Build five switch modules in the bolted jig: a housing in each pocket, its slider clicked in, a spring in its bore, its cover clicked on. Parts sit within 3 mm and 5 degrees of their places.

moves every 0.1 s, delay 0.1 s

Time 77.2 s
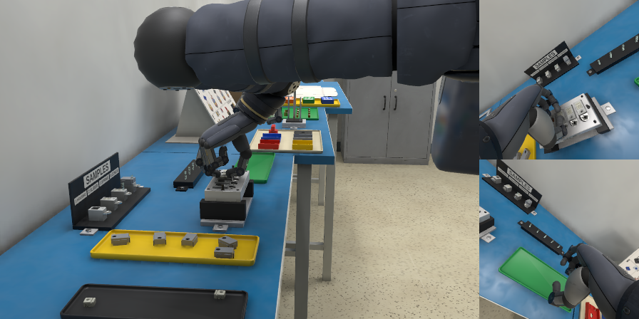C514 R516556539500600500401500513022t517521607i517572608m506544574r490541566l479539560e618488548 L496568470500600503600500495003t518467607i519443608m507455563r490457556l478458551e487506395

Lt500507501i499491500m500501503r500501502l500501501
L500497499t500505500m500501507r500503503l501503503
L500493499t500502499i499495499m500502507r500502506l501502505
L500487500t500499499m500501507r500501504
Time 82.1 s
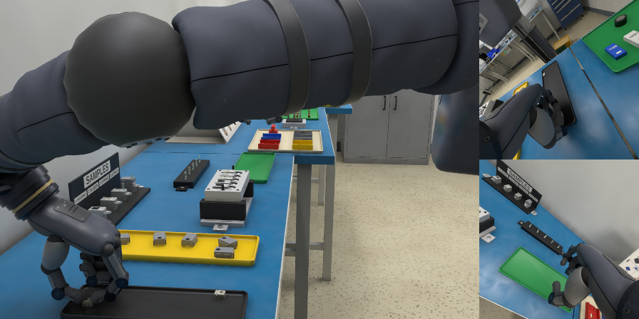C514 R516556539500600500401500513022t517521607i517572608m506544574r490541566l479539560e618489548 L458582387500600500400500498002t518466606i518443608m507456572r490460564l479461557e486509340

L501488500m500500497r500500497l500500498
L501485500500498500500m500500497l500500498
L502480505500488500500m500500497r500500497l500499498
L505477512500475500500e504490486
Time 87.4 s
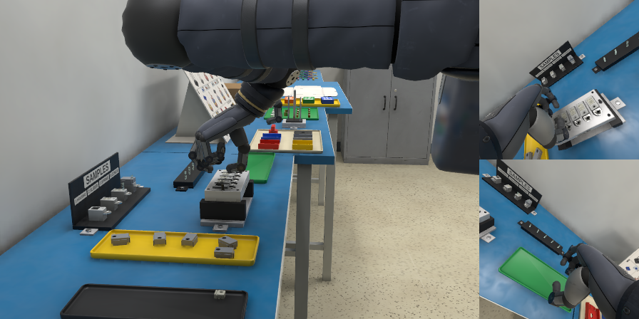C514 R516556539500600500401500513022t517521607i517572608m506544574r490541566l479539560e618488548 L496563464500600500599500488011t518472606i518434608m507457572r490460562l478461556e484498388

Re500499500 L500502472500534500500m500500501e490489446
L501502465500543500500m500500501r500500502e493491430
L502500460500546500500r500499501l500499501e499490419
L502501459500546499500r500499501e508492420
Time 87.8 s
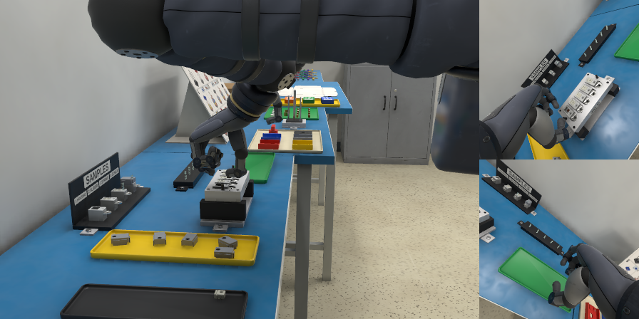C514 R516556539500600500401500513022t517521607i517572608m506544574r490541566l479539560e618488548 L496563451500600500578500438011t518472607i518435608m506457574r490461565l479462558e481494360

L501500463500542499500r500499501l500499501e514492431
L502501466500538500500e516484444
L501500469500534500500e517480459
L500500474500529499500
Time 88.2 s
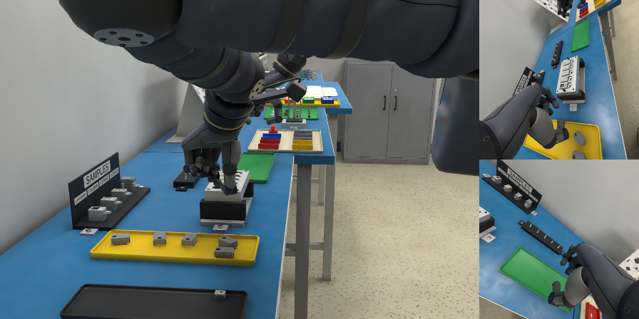C514 R516556539500600500401500513022t517521607i517572608m506544574r490541566l479539560e618488548 L497563435499600500528500404011t518472607i518435608m506456574r490460566l479461559e488488335

L500501477500526499500
L500501478500525500500
L500503477500526500500e509516478
L500503476500527500500e509529477
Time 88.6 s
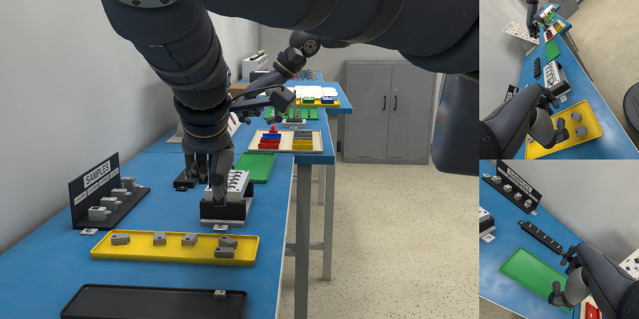C514 R516556539500600500401500513022t517521607i517572608m506544574r490541566l479539560e618488548 L497564424500600500489500401011t518472607i518435608m506456574r490460566l479461559e493488325

L501504475500529500500e508528482
L502505472500533500500e507524486
L502508466499539500500e504517493
L501510462499545500500e500509499
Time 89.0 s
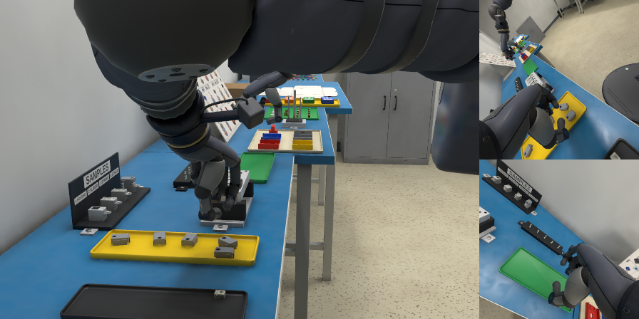C514 R516556539500600500401500513022t517521607i517572608m506544574r490541566l479539560e618488548 L498566412500600500446500416011t518472607i518435608m506456574r490460566l479461559e496498318

L501513462500547500500e496505505
L501515465500547500500e493504511
L501517470499547500500e489504518
L501517478499544500500
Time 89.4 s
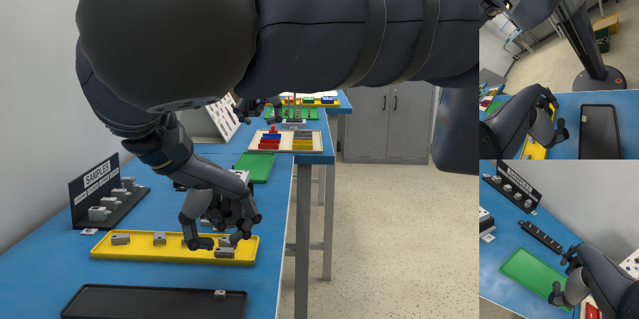C514 R516556539500600500401500513022t517521607i517572608m506544574r490541566l479539560e618488548 L498572397500600501404500470011t518472607i518435608m506456574r490460566l479461559e494501322

L500517485499536500500
L500515491499525501500
L500511495499512501500
L500507498
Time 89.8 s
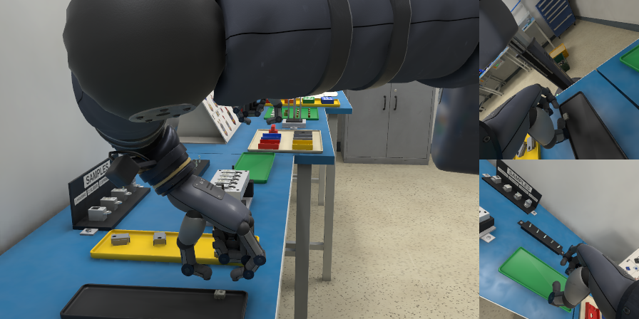C514 R516556539500600500401500513022t517521607i517572608m506544574r490541566l479539560e618488548 L499578391500600501401500517011t518472607i518435608m506456574r490460566l479461559e491503328

L500503499
hold
hold
L499503501
L499507502500499500500t499496500i500504500
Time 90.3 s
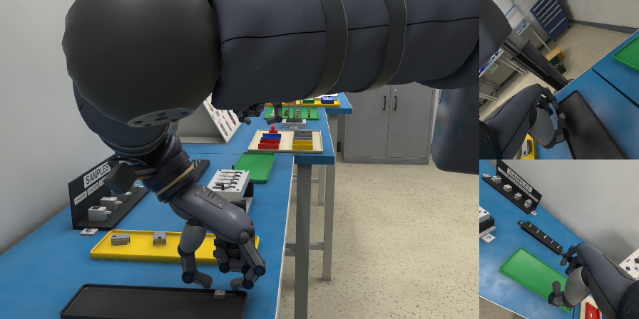C514 R516556539500600500401500513022t517521607i517572608m506544574r490541566l479539560e617488548 L498580390500600500401500517011t518472607i518435608m506456574r490460566l479461559e490503328

L499507501t499495500i500505500
L500504500t500495500i501505500
L500502500i501505500
Li500505500
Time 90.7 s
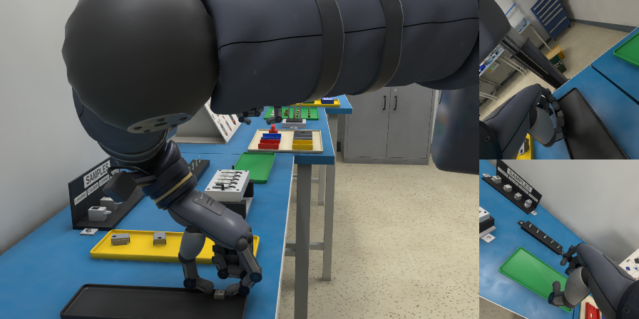C514 R516556539500600500401500513022t517521607i517572608m506544574r490541566l479539560e617488548 L498582391500600500401500516005t517467607i518439608m506456574r490460566l479461559e490504329

Lt500499500i500505500
Lt500498500i501505500
Lt500500499i500502499
Lt501497498i501504497m500500498r500500498l500500499
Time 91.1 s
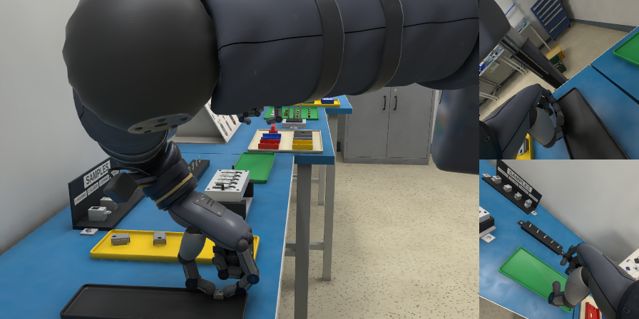C514 R516556539500600500401500513022t517521607i517572608m506544574r490541566l479539560e617488548 L498582391500600500401500516002t517467607i519443609m506456574r490460566l479461559e490504329

L500500500m500500497r500500497l500500497
L500496500t501494498i501505498m500500497
L500492500t500494497i501506497m500500497r500500497
L500488500t500493497m500500497r500500497l501499498
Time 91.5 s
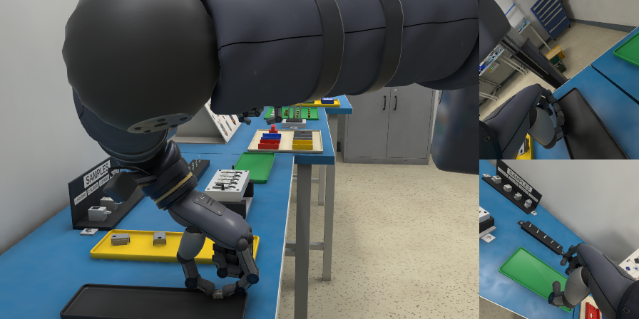C514 R516556539500600500401500513022t517521607i517572608m506544574r490541566l479539560e617488548 L498581391500600500401500516002t518467607i519443608m506456571r490460563l478461557e490504328

L501484501t500492496i501507496m500500497l501499498e500490499
L500479506i501508496m500500497r500500497l501499498
L499475514500499500500t500491495m500500497l500500498
L500474528
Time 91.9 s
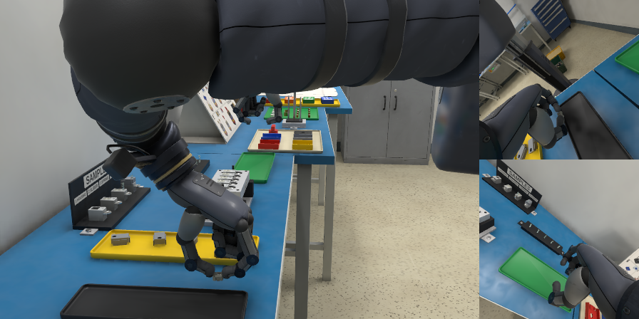C514 R516556539500600500401500513022t517521607i517572608m506544574r490541566l479539560e617488548 L498573393500600500401500516002t518467607i518443608m506456567r490460560l479460554e490500329

L499476542500498500500i502509495m500500497r500499498l500500498
L498480553e484492544
Re500500500 L498484558500498500500e485493553
L498489561500498500500t501491495m500499499r499499498l500499499e488496555
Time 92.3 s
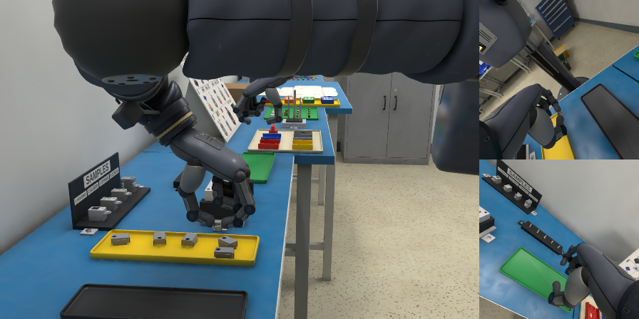C514 R516556539500600500401500513022t517521607i517572608m506544574r490541566l479539560e618489548 L497564412500600500401500514002t517467607i519443609m506456564r491459558l479460552e483497347

L499493561500498500500e492499557
L499498560e496504558
Re500500500 L498499559501498500500e501504556
L499501553r500499499l500499499e504504551
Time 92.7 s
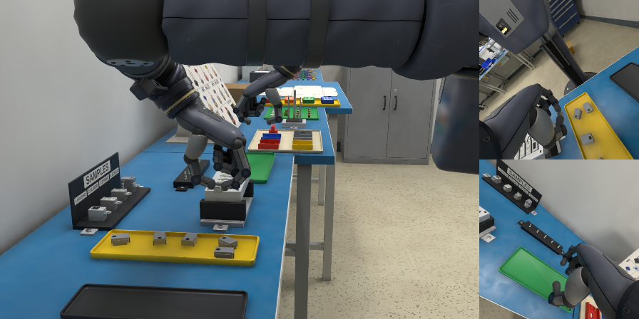C514 R516556539500600500401500513022t517521607i517572608m506544574r490541566l479539560e617487548 L497560439500600499401500511002t517466607i519443609m506455563r490458556l478459551e481497373

L499501545501499501500e506506543
L499504534501499501500e506505533
L499510523e506506524
L499512512500499500500
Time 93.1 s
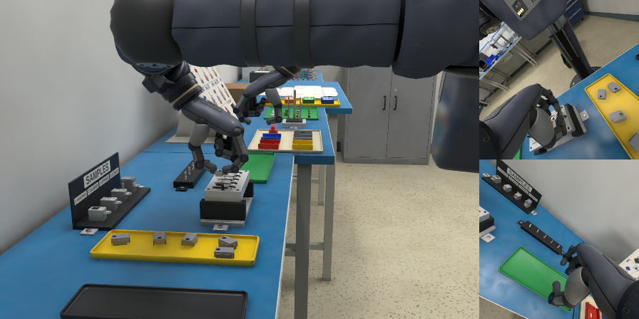C514 R516556539500600500401500513022t517521607i517572608m506544574r490541566l479539560e617488548 L496562457500600499400500509002t517466607i519443609m506455563r490457555l478458551e484500389

L499511505
L499507501
hold
hold
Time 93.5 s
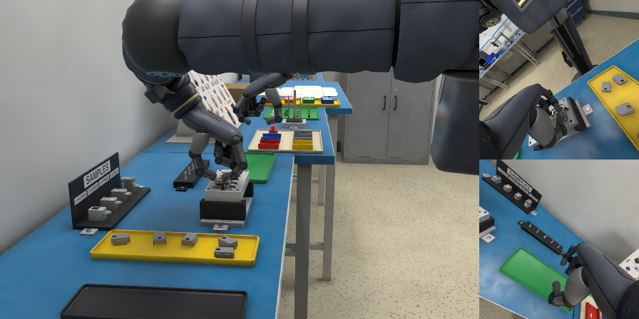C514 R516556539500600500401500513022t517521607i517572608m506544574r490541566l479539560e617488548 L496566459500600499400500509002t517466607i519443609m506455563r490457555l478458551e485502391

hold
L500501500
L500502501500501501500
L501503501
L501504500
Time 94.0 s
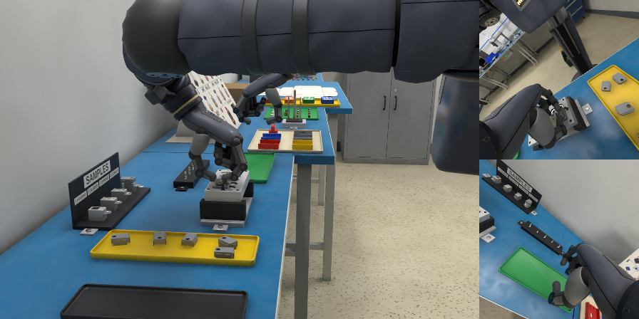C514 R516556539500600500401500513022t517521607i517572608m506544574r490541566l479539560e617488548 L496566459499600499400499509002t517466607i519443609m506455563r490457555l478458551e485502391

L500504499
L500504499
L500504500
hold
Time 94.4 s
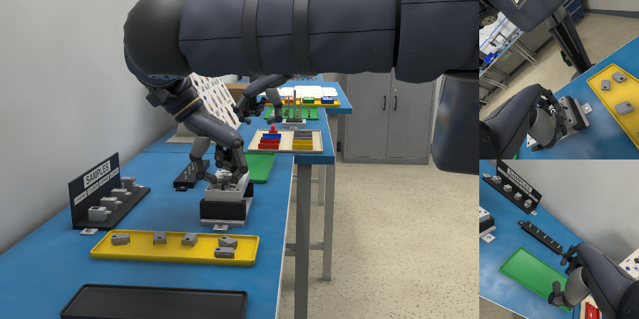C514 R516556539500600500401500513022t517521607i517572608m506544574r490541566l479539560e617488548 L496568459499600499400499509002t517466607i519443609m506455563r490457555l478458551e485503391

hold
L500497500t502491496m500500499
L500492500
L500486500
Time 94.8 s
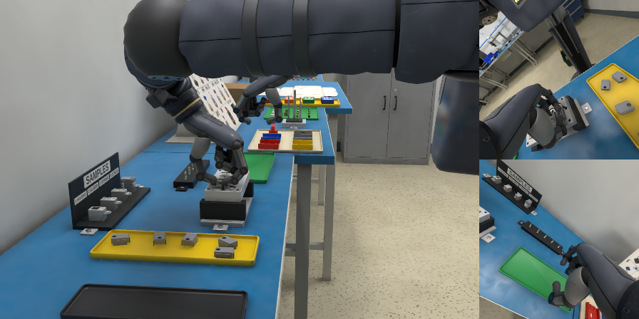C514 R516556539500600500401500513022t517521607i517572608m506544574r490541566l479539560e617488548 L496567459499600499400499510002t518467607i519443609m506455563r490457555l478458551e485502391

L500484498499500500500
L500491488497500500500e497492493
L501501475495500500500e495495484
L501507463493500500500e493498476
